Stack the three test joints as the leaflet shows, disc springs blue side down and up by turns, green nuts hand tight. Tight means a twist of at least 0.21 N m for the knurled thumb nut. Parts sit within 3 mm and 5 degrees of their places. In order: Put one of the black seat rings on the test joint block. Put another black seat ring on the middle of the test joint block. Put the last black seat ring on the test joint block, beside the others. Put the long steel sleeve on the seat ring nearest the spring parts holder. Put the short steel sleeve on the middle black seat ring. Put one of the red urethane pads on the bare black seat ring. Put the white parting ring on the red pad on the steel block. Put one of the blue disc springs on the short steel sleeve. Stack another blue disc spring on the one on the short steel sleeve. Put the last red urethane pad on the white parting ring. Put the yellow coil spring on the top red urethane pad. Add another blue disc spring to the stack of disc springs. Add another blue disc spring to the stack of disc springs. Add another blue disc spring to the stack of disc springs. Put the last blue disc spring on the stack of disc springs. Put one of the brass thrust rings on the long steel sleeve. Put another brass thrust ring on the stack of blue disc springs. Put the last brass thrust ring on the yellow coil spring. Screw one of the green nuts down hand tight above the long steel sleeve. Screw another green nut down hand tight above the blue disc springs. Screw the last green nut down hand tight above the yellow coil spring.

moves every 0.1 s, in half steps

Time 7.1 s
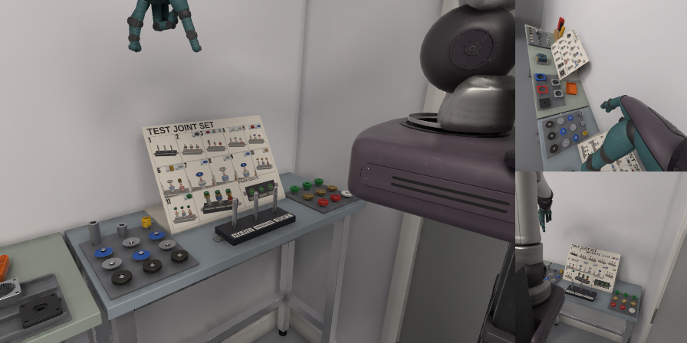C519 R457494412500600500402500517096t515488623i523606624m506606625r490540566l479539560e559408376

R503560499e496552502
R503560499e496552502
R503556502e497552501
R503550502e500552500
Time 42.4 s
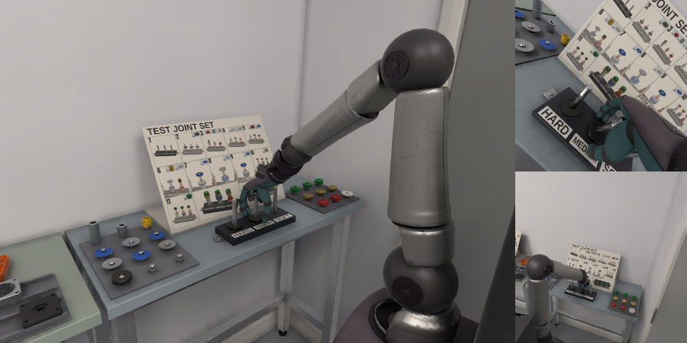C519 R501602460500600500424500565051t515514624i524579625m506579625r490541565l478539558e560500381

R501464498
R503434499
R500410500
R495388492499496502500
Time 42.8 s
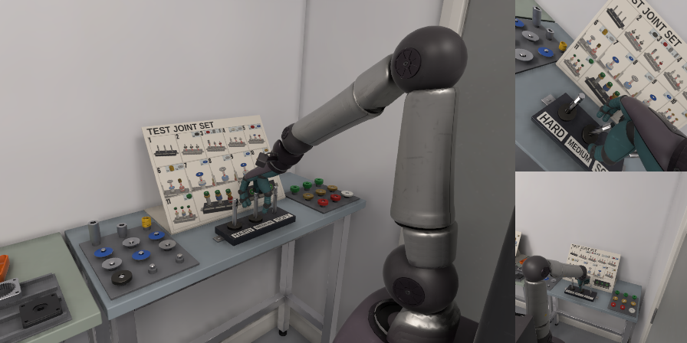C519 R501593460500600500424500564051t515514624i524579625m506579625r490541566l478539559e563499377

R486382481500492500500
R461404457500488500500
R433436429500484500500
R413468409498480499500
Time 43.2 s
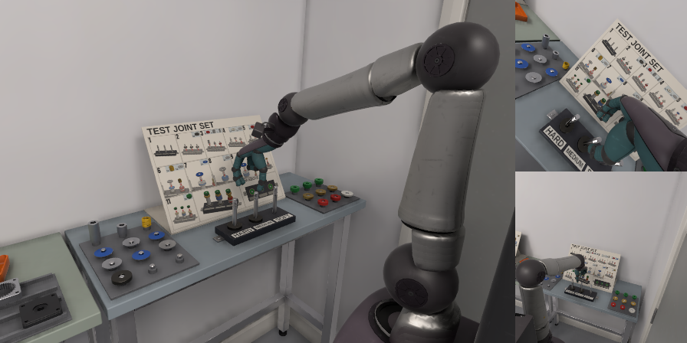C519 R495576454500600501420499560050t515514624i524579625m506579625r490541566l478539559e569498372

R404484401498478499500
R402494400500476500500
R402498400500474500500
R403500399499474502500
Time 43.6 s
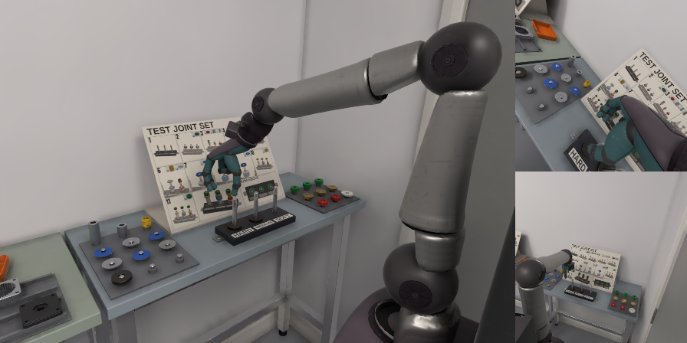C519 R478575437500600500412500548050t515514624i524579625m506579625r490541566l478539559e569498372

R403498399499472502500
R403498399499472502500
R403498399500472500500
R402500400500474500500
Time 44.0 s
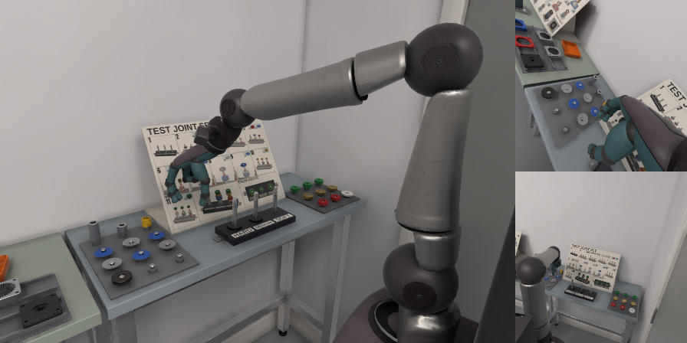C519 R461575420500600500406500533050t515514624i524579625m506579625r490541566l478539559e563499374

R402502400499476502500
R404512401499478502500
R409526405499478502500e432514502
R418552413499482502500
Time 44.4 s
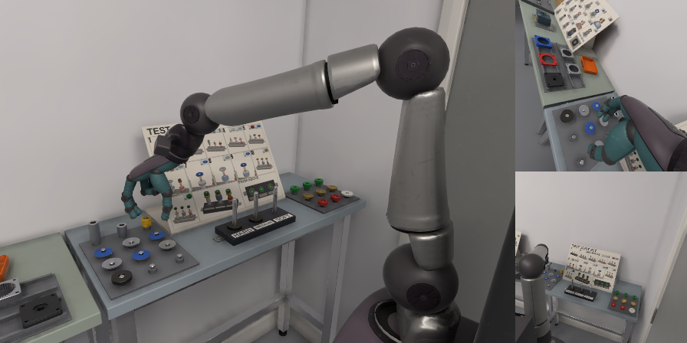C519 R444576403500600500402500520051t515514624i524579625m506579625r490541566l478539559e553500376

R431576426499484502500
R452592448
R473596468
R490582486
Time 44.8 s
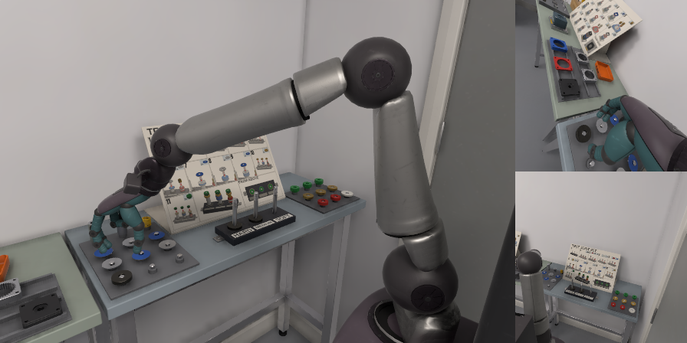C519 R434591393500600500401500513050t515514624i524579625m506579625r490541566l478539559e541504376

R499560494
R503534499
hold
hold
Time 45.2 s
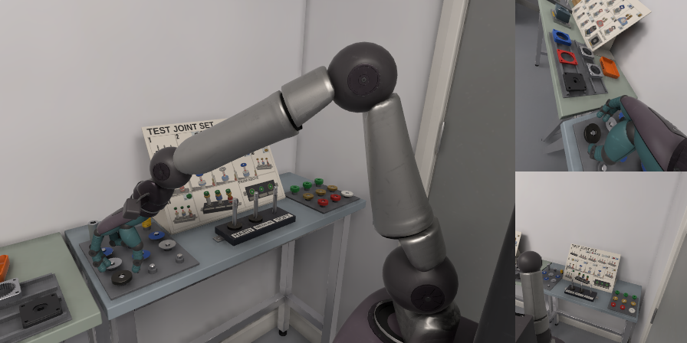C519 R434599392500600500401500513050t515514624i524579625m506579625r490541566l478539559e538505377

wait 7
R503496502
hold
hold
hold
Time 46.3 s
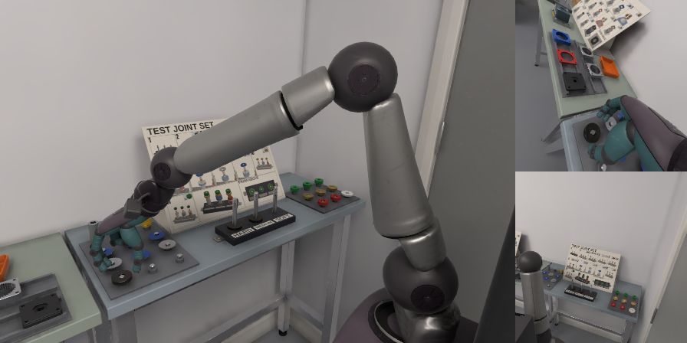C519 R434599392500600500401500513050t515514624i524579625m506579625r490541566l478539559e538505377

R502510501
R502522501
R503530502
R502528501
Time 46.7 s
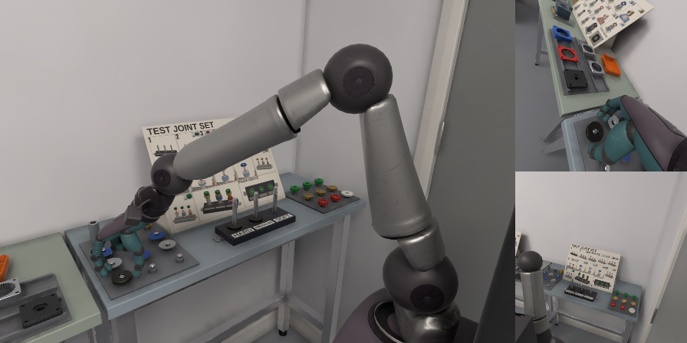C519 R434602393500600499401500513050t515514624i524579625m506579625r490541566l478539559e537506377

R503518502
hold
hold
hold
Rt500506500i500494500m500494500
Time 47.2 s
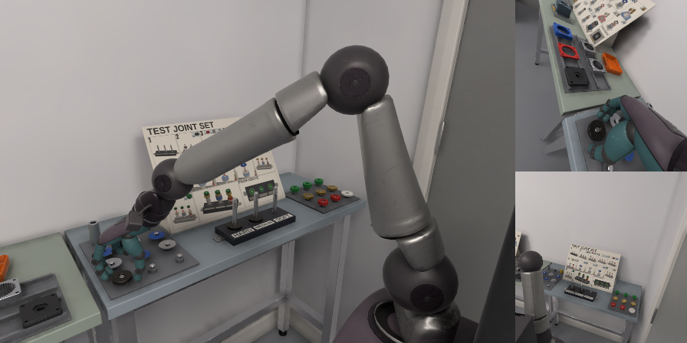C519 R434604393500600499401500513050t515514624i524579625m506579625r490541566l478539559e536506378

Rt500502500i500499500m500499500
Rt500507499i499497499m500497499r500500499l501500499
Rt500504500i500495500m500495500r500500501l501500500
Ri500495500m500495500
Rt500503500m500496500r500500501
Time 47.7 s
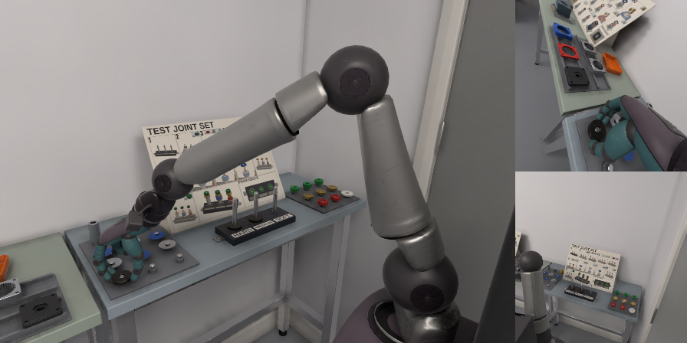C519 R434604393500600500401500513037t515521624i524573625m506573625r490540566l479539559e536506378

Rt500504500i500496500m500496500
Rt499500500i500499500m500499500
Rt500504499i499498499m500498499r500500499
Rt501509498i499496499m500496498r500500497l500500497
R503498499t501511498i499495499
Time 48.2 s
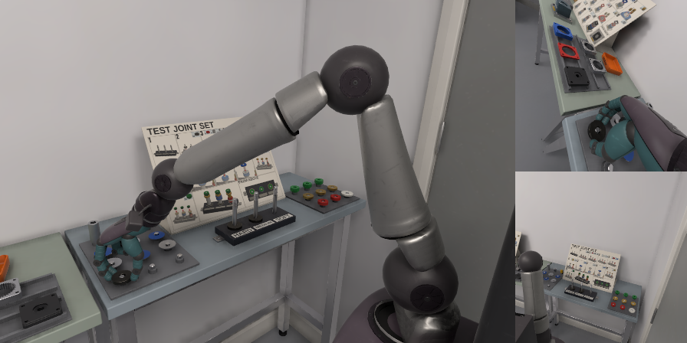C519 R434604393500600500401500513034t515522624i523571625m506571625r490540565l479539559e536506378

R501490498m500496499r500500497
R501478498t501511498i500494499m500495499r500500497l501500498
R501458498r500500497l501501498
R503440502r500500497l501501498
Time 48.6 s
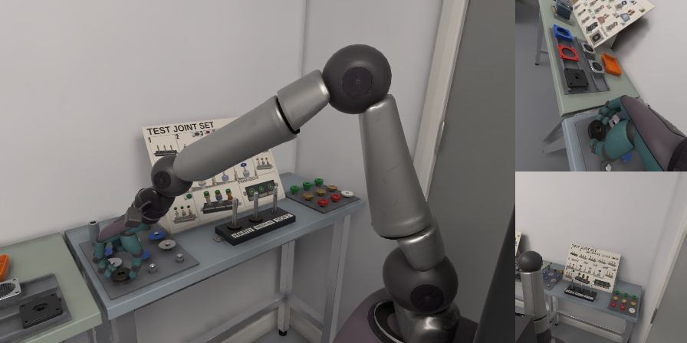C519 R434602393500600500401500513033t515523624i524571625m506571625r490540561l479540555e537506377

R508412505i499495499r500500497l500500498
R513392513500502500500
R529382525500506500500r500501497l500500498
R543384541500512500500
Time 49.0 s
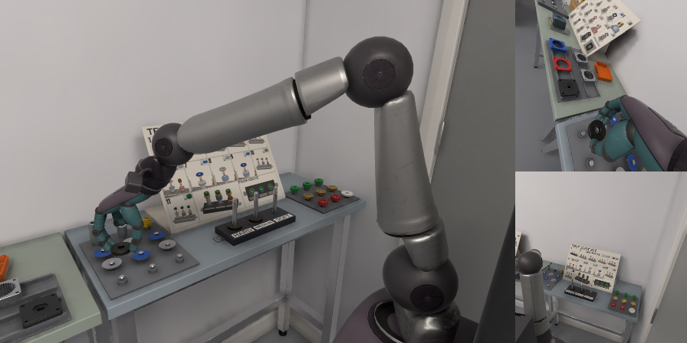C519 R435586394500600500401500514033t515523624i524571625m506571625r491540558l479540553e544503376

R564402560500516500500
R579424576500518500500r499501499l500501499
R591454588500522500500
R598476593501522498500
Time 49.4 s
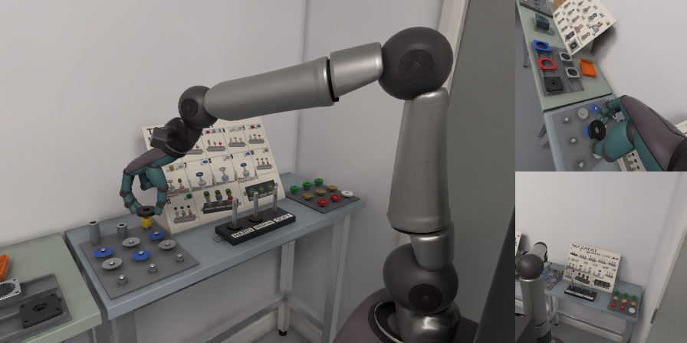C519 R447572406499600500403499524033t515523624i524571625m506571625r490542557l479541551e557500374

R599490594501524498500r500501499l500501499
R601496595500524500500
R600498596500526500500
R602500597500526500500
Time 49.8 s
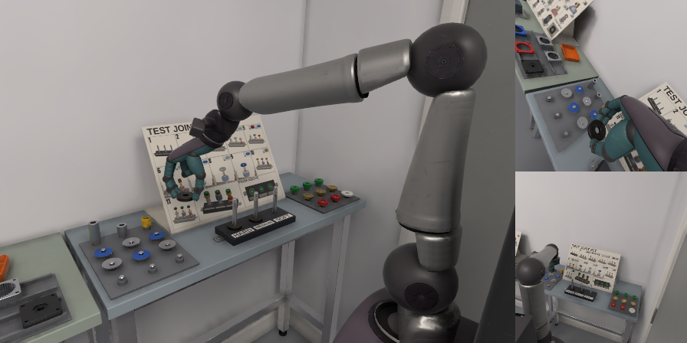C519 R462571420499600500407500536033t515523624i524571625m506571625r490542556l478542551e566498372

R602500597501526498500
R602500597500526500500
R600500596500526500500
R600500596500524500500
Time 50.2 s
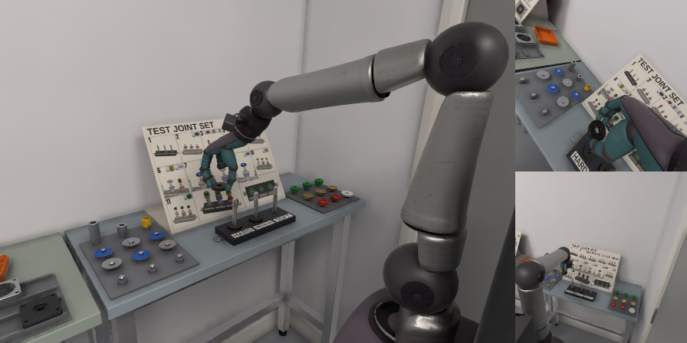C519 R479571436499600500413500550033t515523624i524571625m506571625r490542556l478542551e571498370

R601500595501522498500
R601498595501520498500
R601500595500518500500
R598500595500514500500
